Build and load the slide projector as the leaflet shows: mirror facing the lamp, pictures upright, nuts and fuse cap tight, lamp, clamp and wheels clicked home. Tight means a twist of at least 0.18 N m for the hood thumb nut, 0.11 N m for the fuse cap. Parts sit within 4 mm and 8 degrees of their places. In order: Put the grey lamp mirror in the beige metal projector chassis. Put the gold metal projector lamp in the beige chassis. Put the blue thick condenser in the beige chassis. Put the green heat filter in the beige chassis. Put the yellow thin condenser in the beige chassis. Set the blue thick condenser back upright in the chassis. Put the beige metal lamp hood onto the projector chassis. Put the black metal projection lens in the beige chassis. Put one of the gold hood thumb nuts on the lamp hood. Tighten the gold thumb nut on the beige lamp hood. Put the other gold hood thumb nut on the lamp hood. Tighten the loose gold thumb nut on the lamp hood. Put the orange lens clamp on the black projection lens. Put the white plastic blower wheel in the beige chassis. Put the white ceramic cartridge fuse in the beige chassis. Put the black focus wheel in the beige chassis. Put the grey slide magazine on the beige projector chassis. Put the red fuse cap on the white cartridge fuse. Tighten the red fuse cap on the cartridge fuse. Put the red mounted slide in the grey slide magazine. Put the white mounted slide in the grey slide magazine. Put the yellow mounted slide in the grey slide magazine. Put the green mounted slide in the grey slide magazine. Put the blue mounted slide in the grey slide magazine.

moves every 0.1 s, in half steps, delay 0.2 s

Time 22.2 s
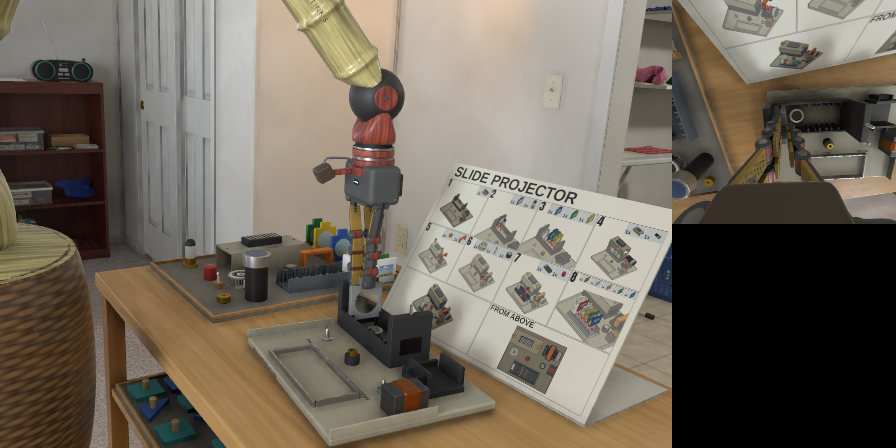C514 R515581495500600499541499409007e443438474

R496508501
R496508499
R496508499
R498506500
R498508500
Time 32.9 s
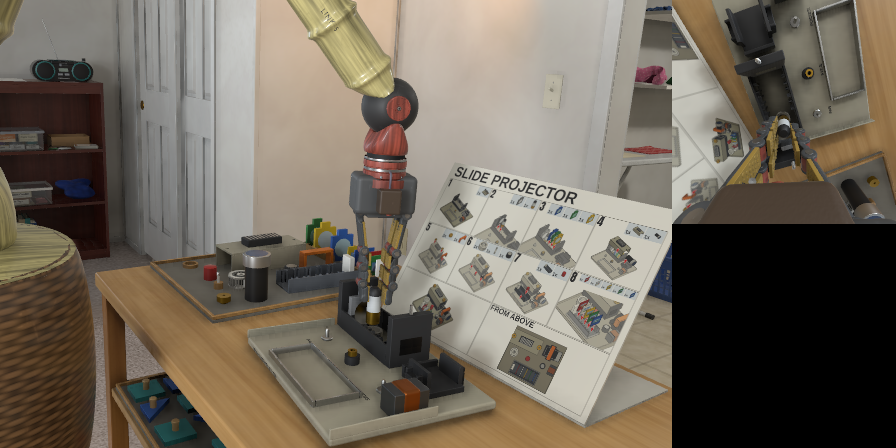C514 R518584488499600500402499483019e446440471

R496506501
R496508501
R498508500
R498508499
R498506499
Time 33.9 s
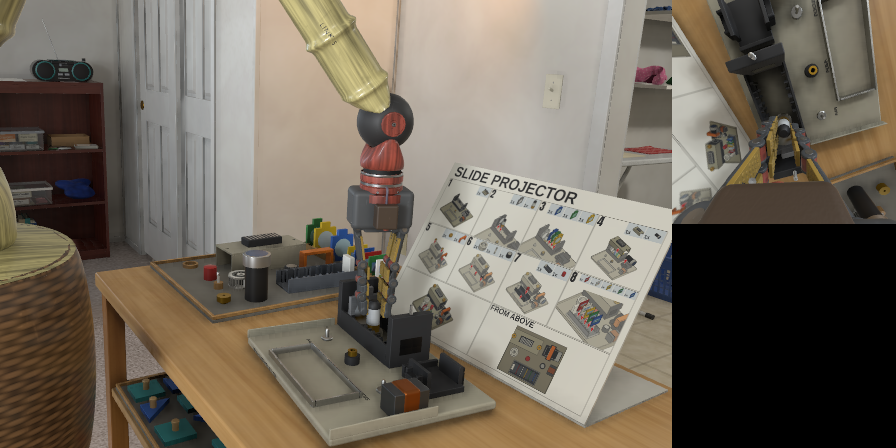C514 R518589489500600501401500484019e448443472

R498518500
R496522501
R500498500
R498496500
hold
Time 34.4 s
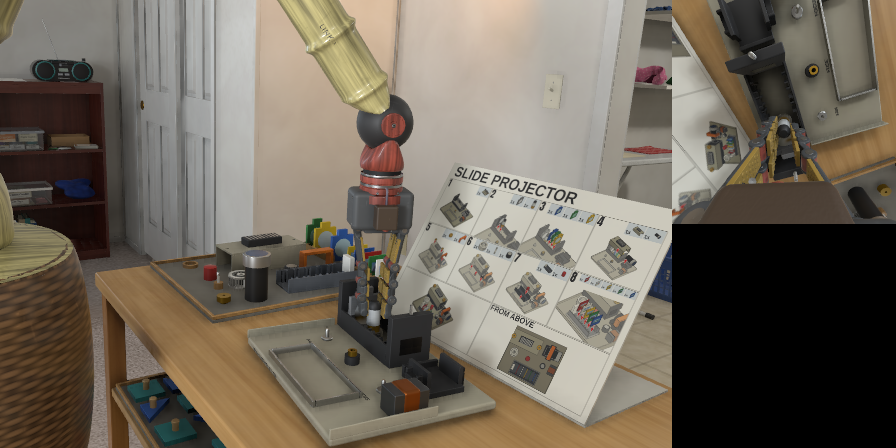C514 R518589489500600501401500483019e449444472

hold
hold
hold
R498496500500500500510
R498496500500500500508
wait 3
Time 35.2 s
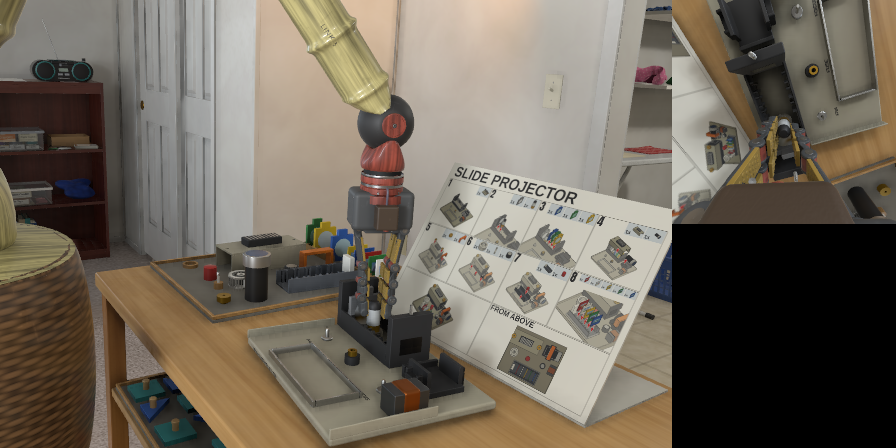C514 R518589489500600501401500484020e449443472

R496498499
R496496499
R496474499
R496448501500498500490
R496420511500494498500
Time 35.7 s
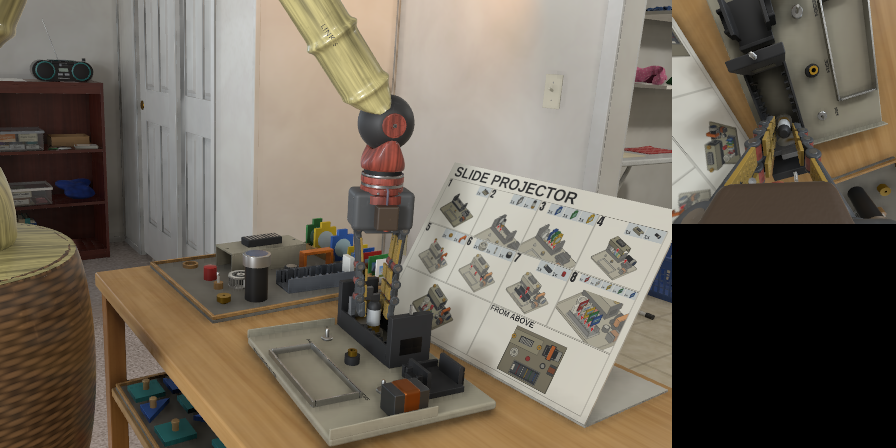C514 R518589489500600501401500484027e449443472

R494404526500488500500
R491426566500472500500
R486468606499454502500
R484498629499440502500
R484508631500432500500
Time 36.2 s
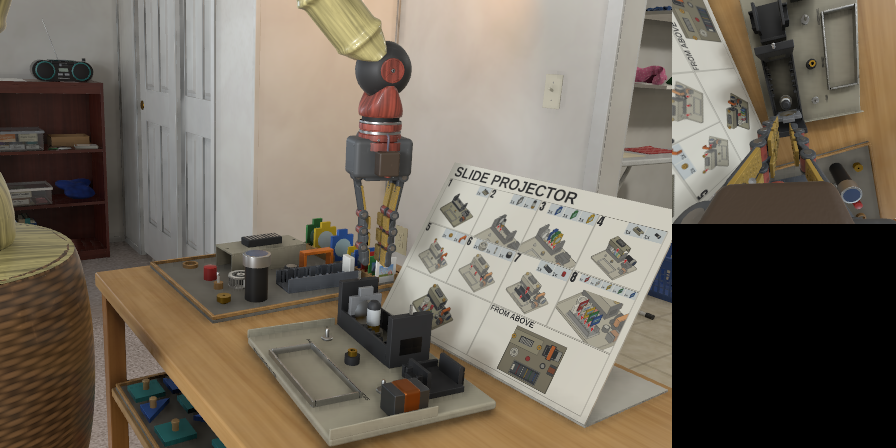C514 R517570502500600500407501463017e440435476

R483510627500426500500
R483506625500422502500
R483506625502420501500
R483508625502420501500
R483510627502420501500
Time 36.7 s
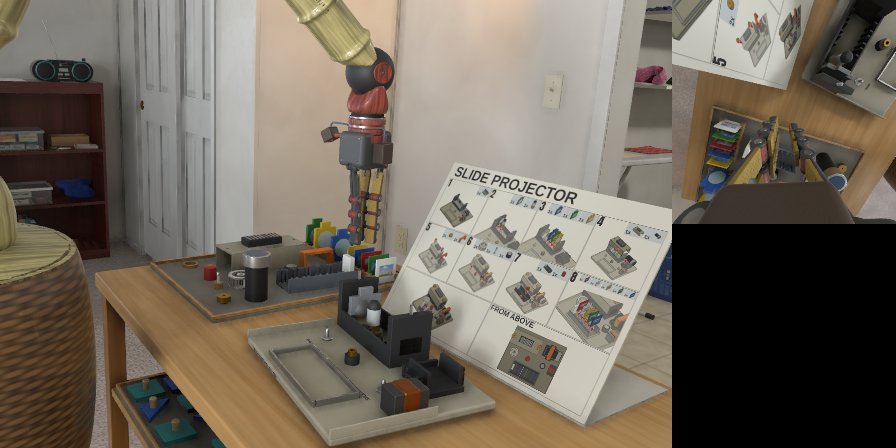C514 R513573537499600499452499412017e441442494

R485510629502422500500
R485510627502424500500
R485508625502428501500
R486510621502436501500
R486510614504444501500
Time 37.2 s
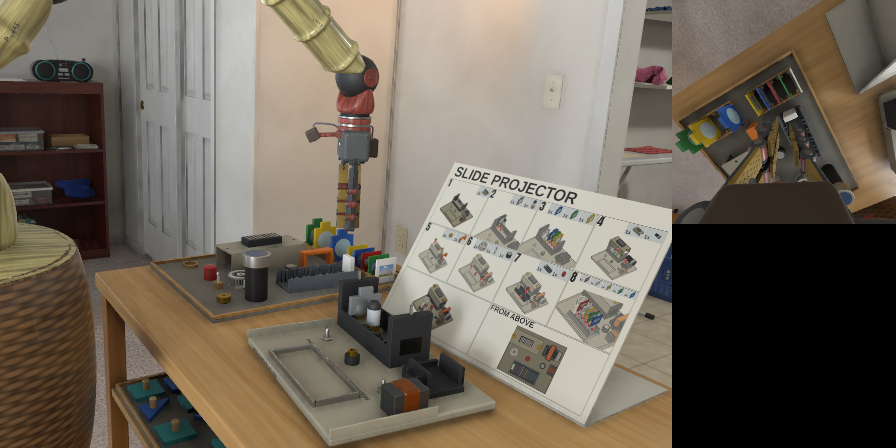C514 R510576569499600498516498401017e441451509

R488516589504460499500
R494522561504476499500
R497516530502488500500
R499504506502496500500
hold
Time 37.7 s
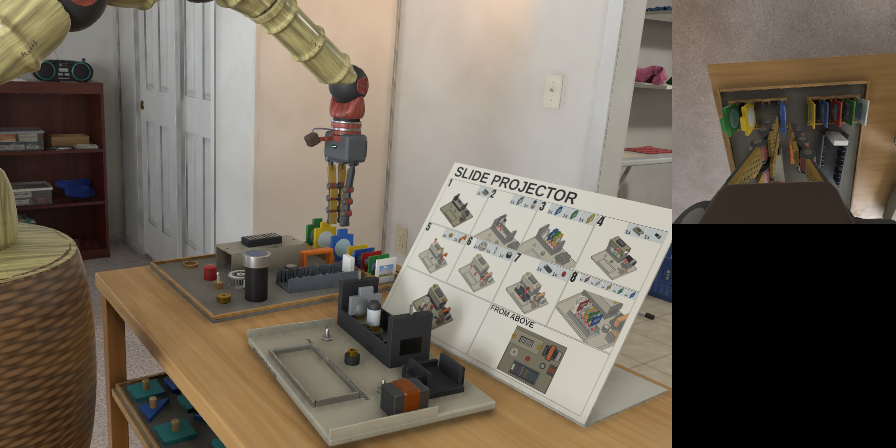C514 R507581594499600498553499415017e442467525

hold
hold
hold
hold
R501496494
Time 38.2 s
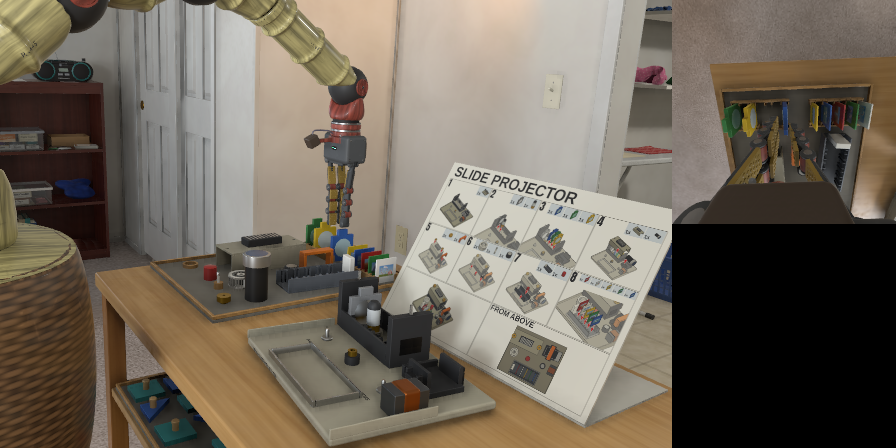C514 R507581594499600499554500416017e442466525

hold
hold
hold
R503510497
R508524498502500501500
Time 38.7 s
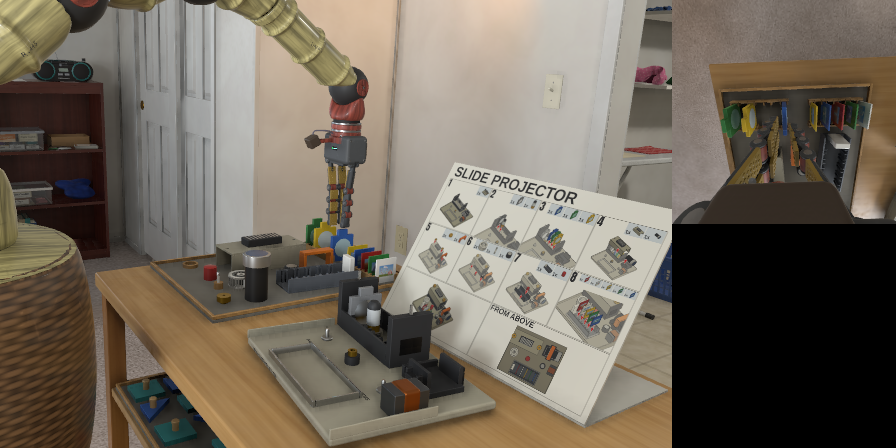C514 R507581594499600499554500416017e442466525

R505528497
R503522497500500500483
R499510496
hold
hold
